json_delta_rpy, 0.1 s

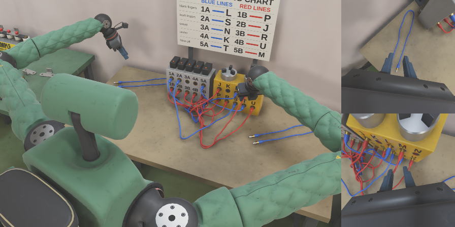R 863 -22 148, 34 36 -87, 72 -69 0, 27. L 784 634 180, 32 -27 -91, -64 -76 0, 27. Base. Camera -256 -527 1076, 58 49 -65, 62 -78 -3

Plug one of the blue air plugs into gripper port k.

{"right": {"position": {"x": -5.7, "y": -4.6, "z": -3.0}, "rotation": {"roll": -0.1, "pitch": -0.1, "yaw": 6.9}}}
